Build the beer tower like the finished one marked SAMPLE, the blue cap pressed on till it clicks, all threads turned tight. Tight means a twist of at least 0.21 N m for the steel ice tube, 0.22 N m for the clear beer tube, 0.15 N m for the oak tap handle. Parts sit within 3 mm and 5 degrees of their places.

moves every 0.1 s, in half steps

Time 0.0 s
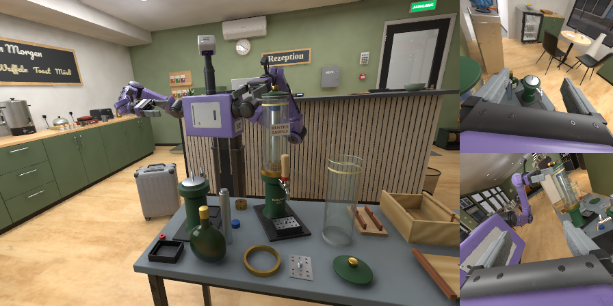C517 R420517503598508481479537409094e349491593 L511507455429529436433498574094e583562520

hold
R500496500 L500496500
R500486500e500486500 L500486500e500486500
R500470500e500470500 L500470500e500470500
R500452500e500454500 L500452500e501452498
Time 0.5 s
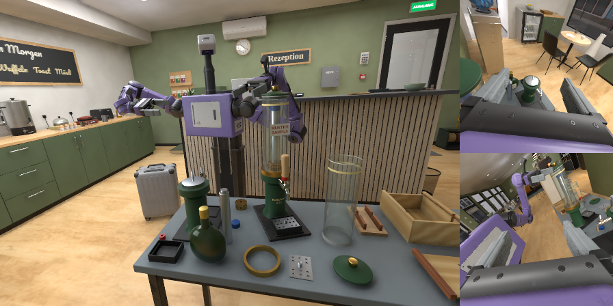C517 R420515503598508481479537409094e349490593 L511505455429529436433498574094e583560519

R499436502e501444503 L500436500e502438494
R499432502e501440503 L499432502e502434494
R500432500e501438503 L500432500e502434494
R500438500e500440500 L500438500e501438498
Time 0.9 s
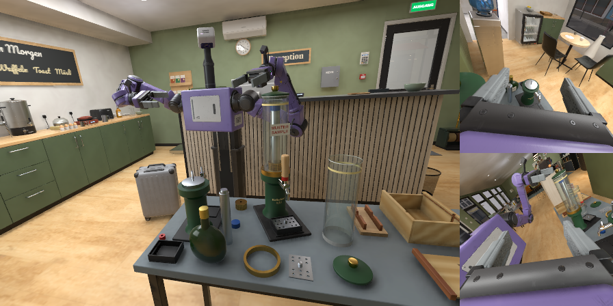C517 R420505504598508481479537409094e350481594 L511495455429529436433498574094e584551518

R500440500e500440500 L500440500e500440500
R500440500e500440500 L500440500e500440500
R500442500e500440500 L500442500e499442502
R500442500e500442500 L500442500e499442502
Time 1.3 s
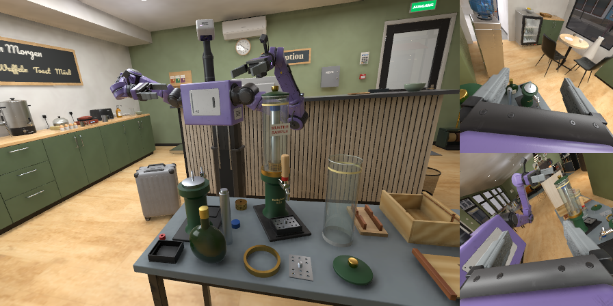C517 R420496503598508481479537409094e350471594 L511486455429529436433498574094e584541518

R500442500e500442500 L500442500e500442500
R500444500e500444500 L500444500e499444502
R500448500e500444500 L500448500e499448504
R500458500e499446497 L500456500e496456509
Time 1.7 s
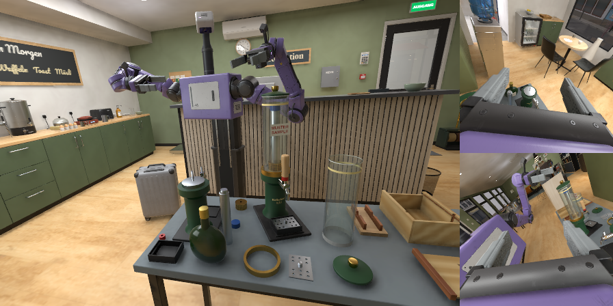C517 R420487503598508481479537409094e350463594 L511477455429529436433498574094e584532518

R500472500e499462497 L500470500e496470509
hold
hold
L500498500
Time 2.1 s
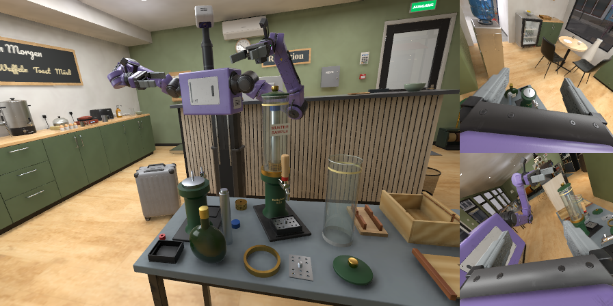C517 R420484503598508481479537409094e349458593 L511473455429529436433498574094e583529520

hold
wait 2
L496502500503500499500
L486506497510500497500
L475514493517500496500
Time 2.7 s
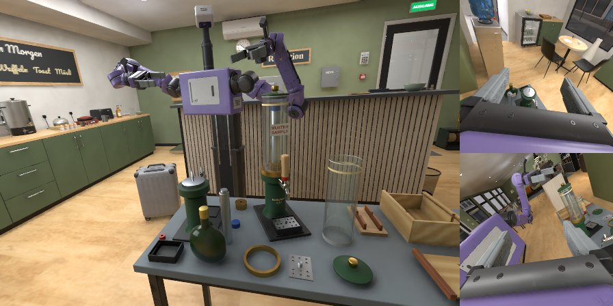C517 R420483503598508481479537409094e349458593 L511474455429530437433497574094e584528519

L463522490526498493500
L452532486537494488500
L442542484544490485500
L436554484550486481500
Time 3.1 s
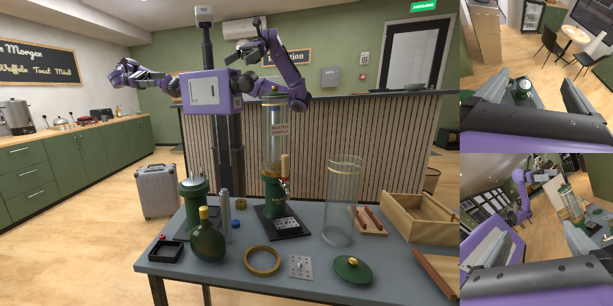C517 R420483503598508481479537409094e349458593 L504478453432544442431488572094e587518514

L434568483554478476500
L436578482556470472500
L443586482555464470500
L451590483549458467500
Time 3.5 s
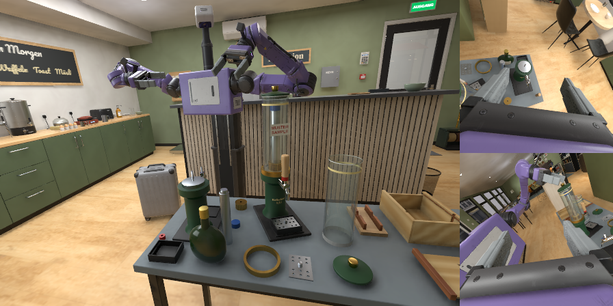C517 R420483503598508481479537409094e349458593 L494489450447568450420479557094e588497506

L461592485543454465500
L471590487535450464500
L481582488526452465500
L489572489519454469500e439396464
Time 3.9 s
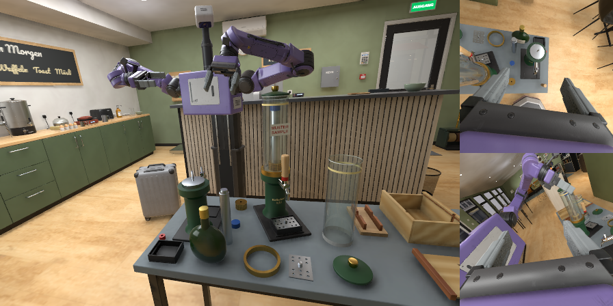C517 R420483503598508481479537409094e349458593 L489503448473586457406486531094e581476498

L497560490513460473500
L501546492506468479500
L502532494504476484500
L501518496502486490500
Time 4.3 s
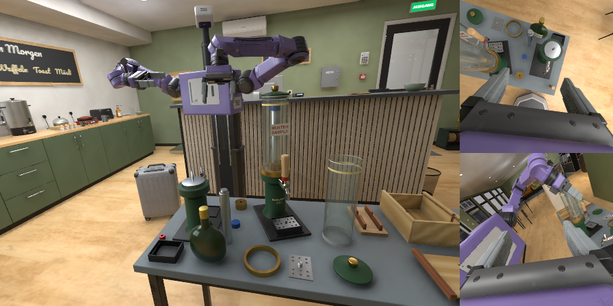C517 R420483503598508481479537409094e349458593 L488511446493591458401498511094e573464494

hold
hold
hold
hold
L507528503500494500478
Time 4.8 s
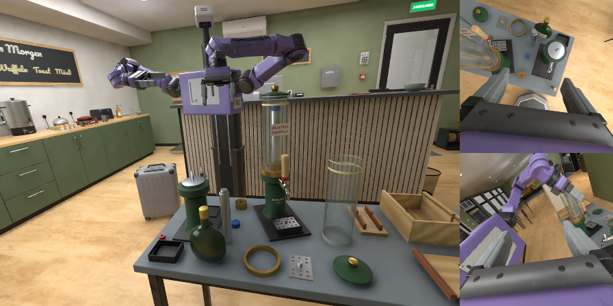C517 R420483503598508481479537409094e349458593 L489513446497591459400500508094e571463493

L514560503500486500500
L522600504500480500500
L528624504500474500500
L531642508500472500500
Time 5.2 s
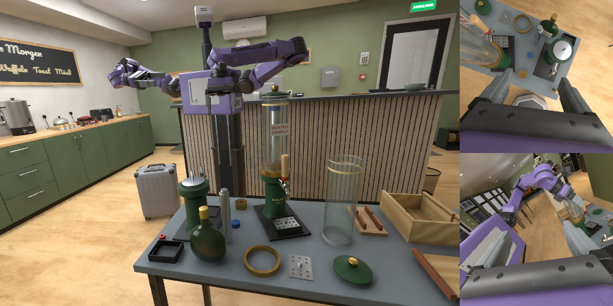C517 R420483503598508481479537409094e349458593 L491522446500591459400500501083e572466492

L533650508500470500500
L532652512500470500500
L532652512500470500500
L533652515500470500500
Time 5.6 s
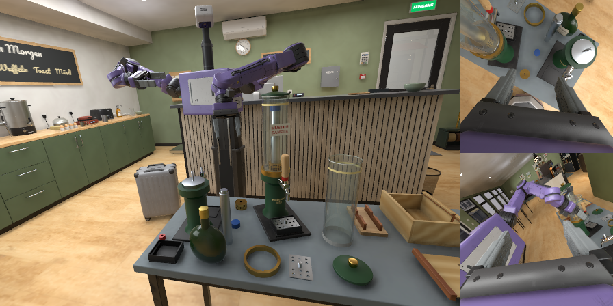C517 R420483503598508481479537409094e349458593 L496548448507591459401500483072e570472488

L535652514500470500500
L535652514499472502500
L535652514499472502500
L535650515499472502500
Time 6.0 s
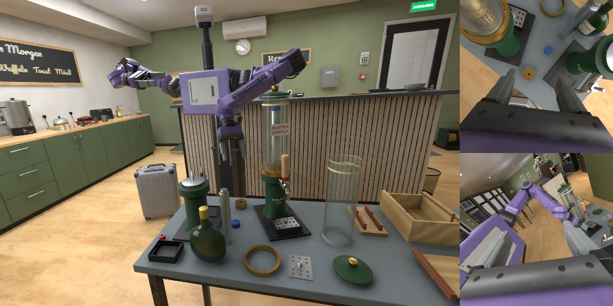C517 R420483503598508481479537409094e349458593 L502571449513591461405500468072e566478482

L533644515500474500500
L527630513500478500500
L521614508500482500500
L516592504
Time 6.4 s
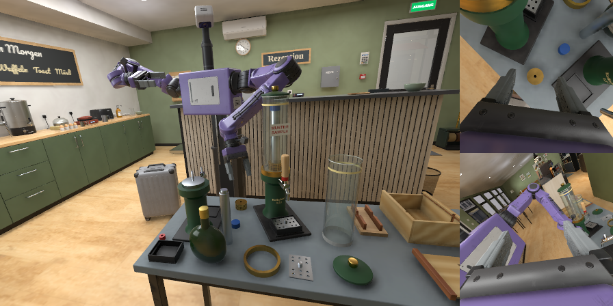C517 R420483503598508481479537409094e349458593 L506592451519591463410500456072e559487476

L511572500
L505544498
hold
L500508500
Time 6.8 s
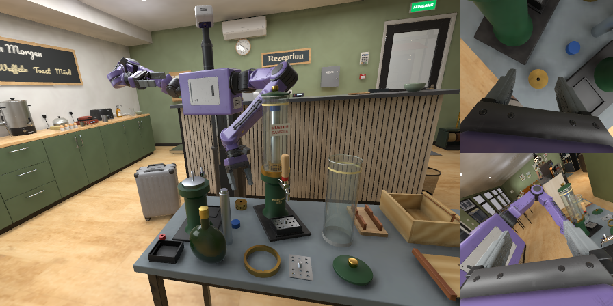C517 R420483503598508481479537409094e349458593 L507602451520591463411500454072e555491475

hold
hold
hold
L497518497
L494538493
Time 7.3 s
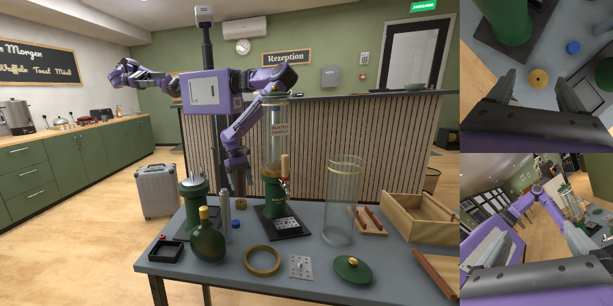C517 R420483503598508481479537409094e349458593 L507602451519591463411500454072e555492474

L493562491500498500500
R500500500 L491576490
L492582493
L494580493
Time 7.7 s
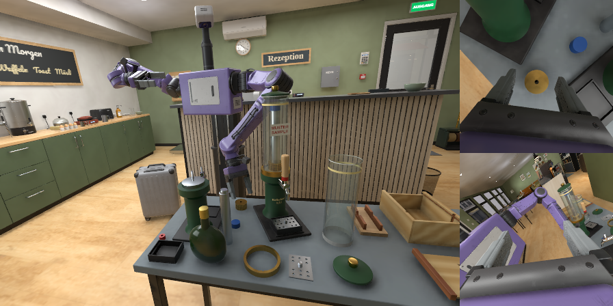C517 R420483503598508481479537409094e349458593 L506613449520591463412500453072e549498472

L497566497
L496550499
L498532499
L500520500
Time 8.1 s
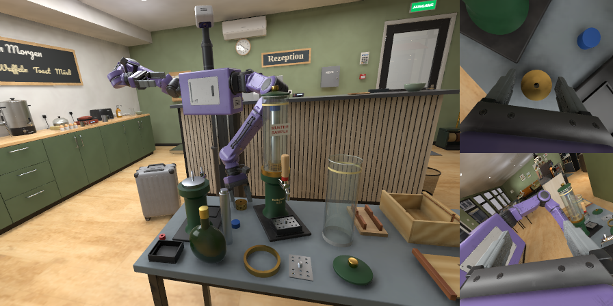C517 R420483503598508481479537409094e349458593 L506622449520591463412500453072e545504472

L500510500
hold
hold
hold
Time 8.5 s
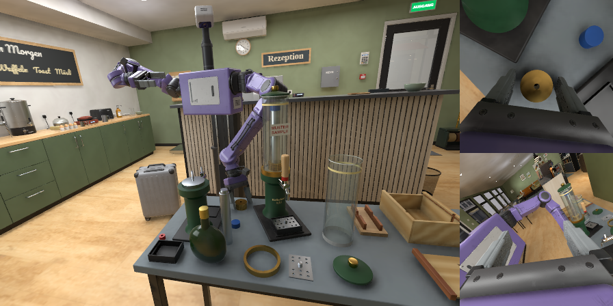C517 R420483503598508481479537409094e349458593 L506623449520591463412500453072e544505472

L500500500500500500460
L500500500500500500460
L500500500500500500460
L500500500500500500490
L500500500500500500490
L500500500500500500490
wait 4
L500476500
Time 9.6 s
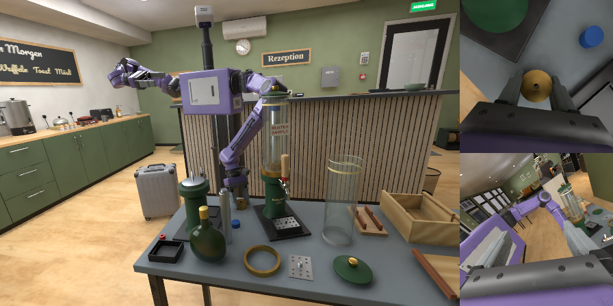C517 R420483503598508481479537409094e349458593 L506623449520591463412500453049e544505472

L498448499500502500500
L488414487500512500500
L475390475500524500500
L459376461500538500500
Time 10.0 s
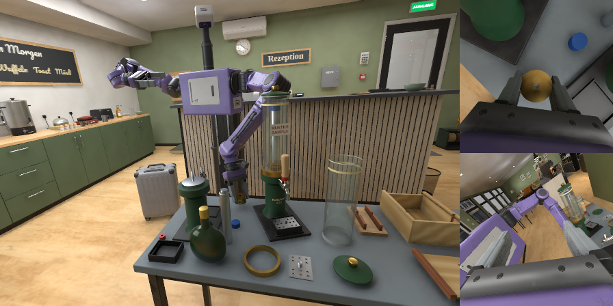C517 R420483503598508481479537409094e349458593 L504613447518591462410500457049e548498472

L446368451500546500500
L438368444500552500500
L435368441500556500500
L431370439500558500500
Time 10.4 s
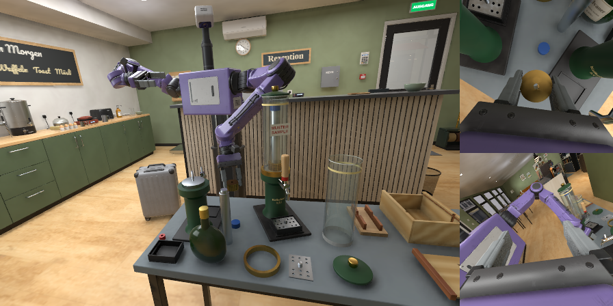C517 R420483503598508481479537409094e349458593 L496593439507591459402500482049e553486474

L429372439500560500500
L423374438500560500500
L417378438500562500500
L410384440500560500500
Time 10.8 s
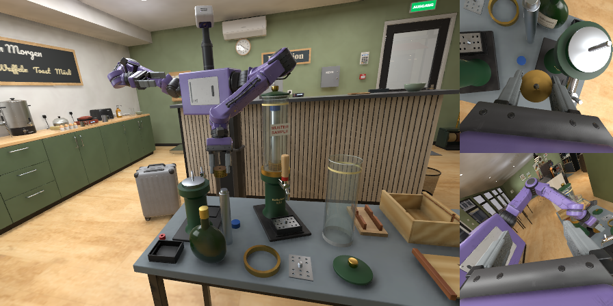C517 R420483503598508481479537409094e349458593 L484573430494591460401500514049e553477475

L406394444500560500500
L408410450499556502500
L418432458499550502500
L439468468499538502500
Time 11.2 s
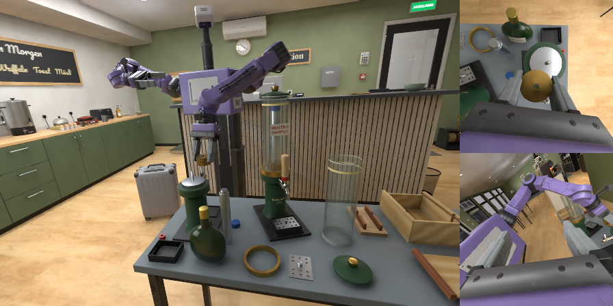C517 R420483503598508481479537409094e349458593 L470559422483591463410500543049e548472475

L462502481
L482516491
L494516498498504499500
hold
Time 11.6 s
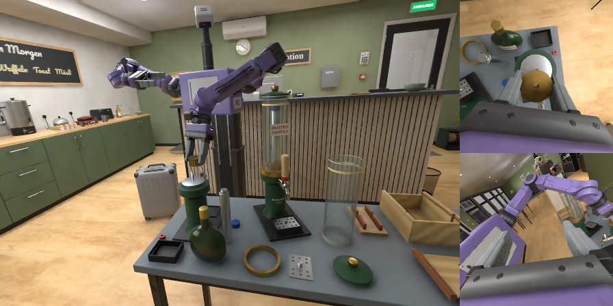C517 R420483503598508481479537409094e349458593 L466559419479591465414500551049e545473473

L500502500
hold
hold
L492504488
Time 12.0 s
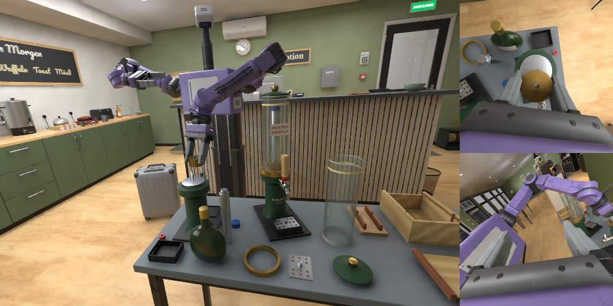C517 R420483503598508481479537409094e349458593 L465560419479591465414500552049e544473473

L483508476
L479510471
L480512473
L487510482
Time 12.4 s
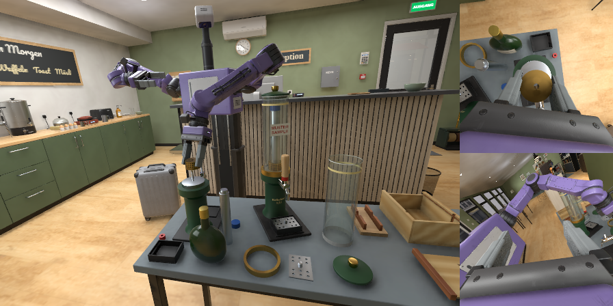C517 R420483503598508481479537409094e349458593 L463561415479591465414500552049e541474472

L493508491
L498506495
L500508500
L500512500
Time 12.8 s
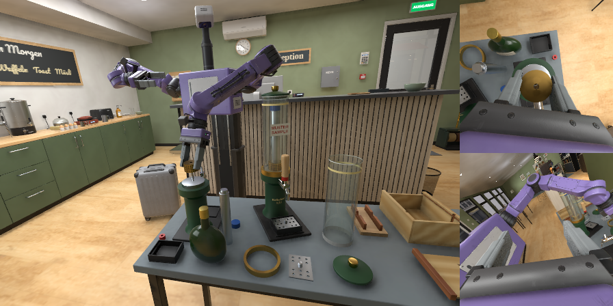C517 R420483503598508481479537409094e349458593 L462562414479591465414500552049e539475471

L500516500
L500514500
hold
hold
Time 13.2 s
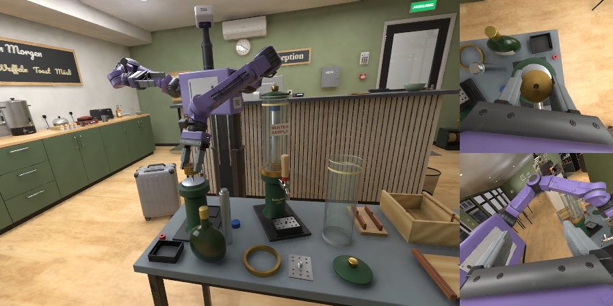C517 R420483503598508481479537409094e349458593 L462564414479591465414500552049e539476471

hold
hold
L500510500
L500520500
L500528500
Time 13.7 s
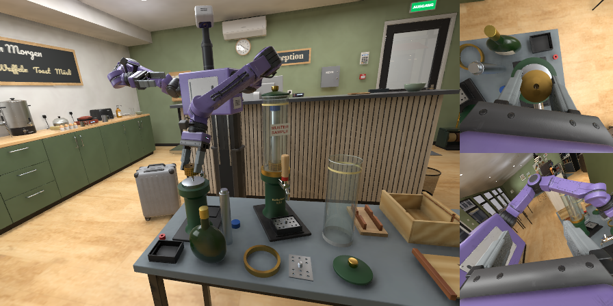C517 R420483503598508481479537409094e349458593 L462566414479591465414500552049e538477471

L500530500
L500528500
L502526501
L502522501
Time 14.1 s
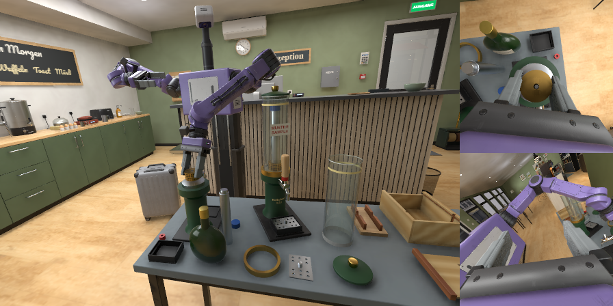C517 R420483503598508481479537409094e349458593 L462570414479591465414500552049e537479470

L500516500
hold
hold
hold
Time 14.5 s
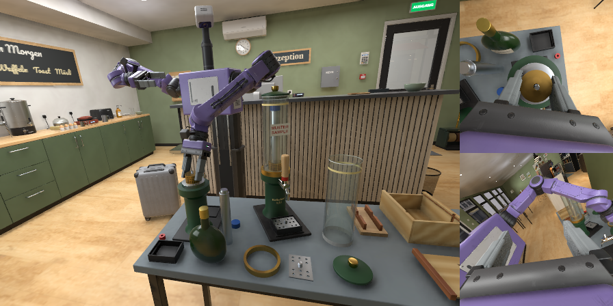C517 R420483503598508481479537409094e349458593 L462573414479591465414500552049e537480470

hold
L500500500500500500515
hold
hold
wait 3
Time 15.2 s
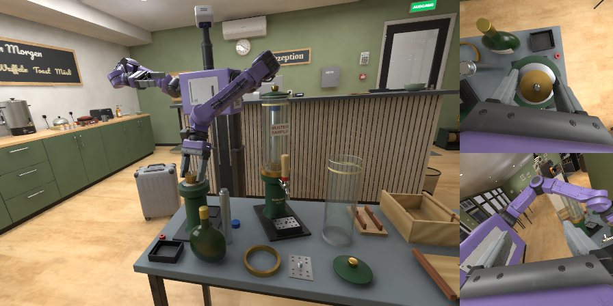C517 R420483503598508481479537409094e349458593 L462573414479591465414500552064e537480470

L501480503
L501456503
L498426510503500499500
L495406524505500498496
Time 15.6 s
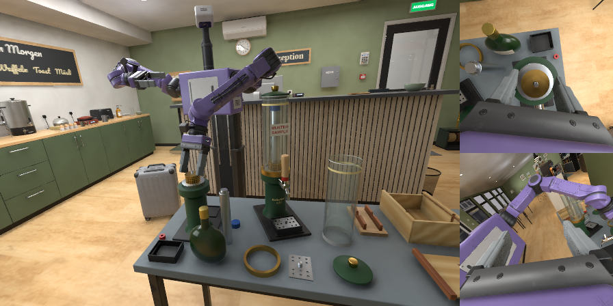C517 R420483503598508481479537409094e349458593 L462566415479591465414500552064e538478470

L490400550513498494500
L487400574519496490500
L481404593522494487500
L479406605525494486500
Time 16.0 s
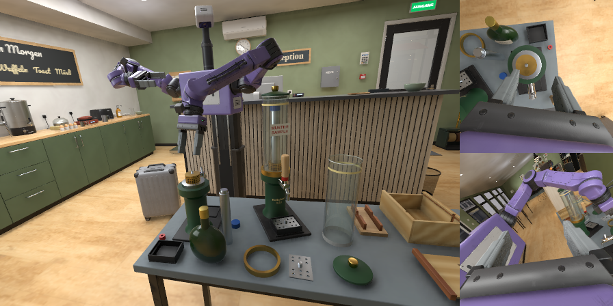C517 R420483503598508481479537409094e349458593 L460551425484595473413500550060e540469473

L477408611527494485500
L479410612527494485500
L479412612527494485500
L480416608527496485500
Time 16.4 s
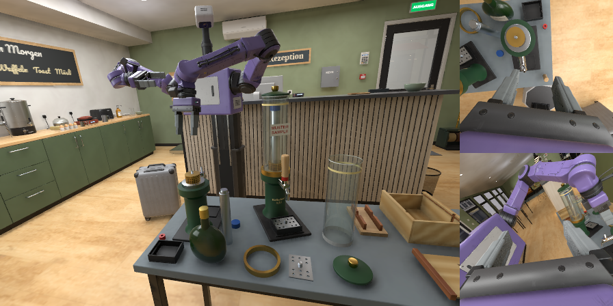C517 R420483503598508481479537409094e349458593 L457537442492599485412500547060e538461476

L481422600525496486500
L483430590524496488500
L486440576519496490500
L489452562516496493500
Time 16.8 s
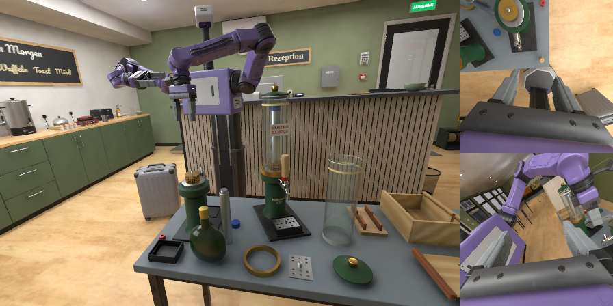C517 R420483503598508481479537409094e349458593 L454526455498600496411500545060e535454479

L493468540510498495500
hold
hold
L499498502
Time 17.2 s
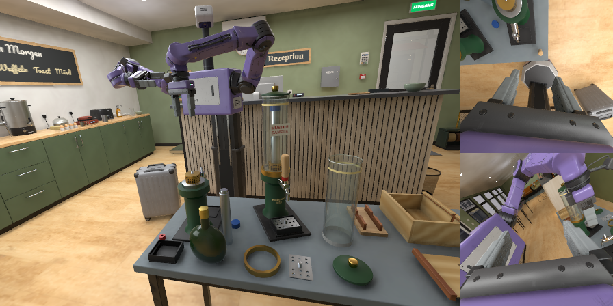C517 R420483503598508481479537409094e349458593 L453523459500600500410500544060e534453480

hold
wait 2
B500500506
B500500516
B500500530
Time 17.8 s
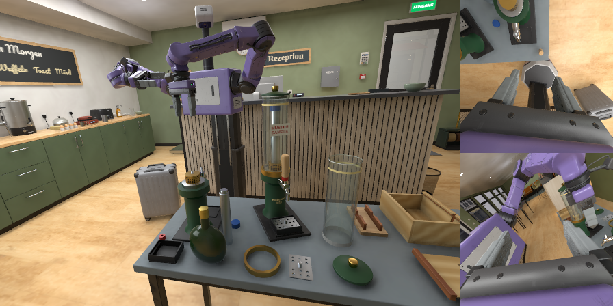C517 R421483503598507482481537409094e349458591 L455523459500600500410500543060e535453481

B500500541
R505500498 B500500552
L504500500 B500500561
L504500501 B500500570
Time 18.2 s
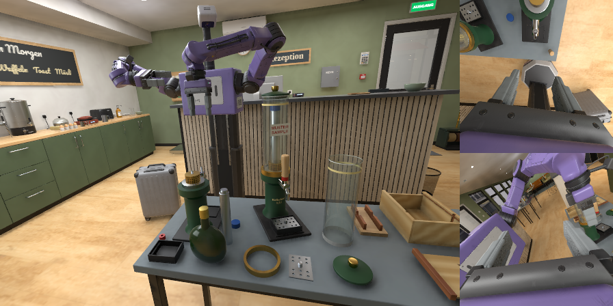C517 R433483496600508496493537407094e349458574 L473523457500600500405500530060e549453490

L504500501 B500500576
L504500501500498500500 B500500580
R504498501 B500500582
B500500584
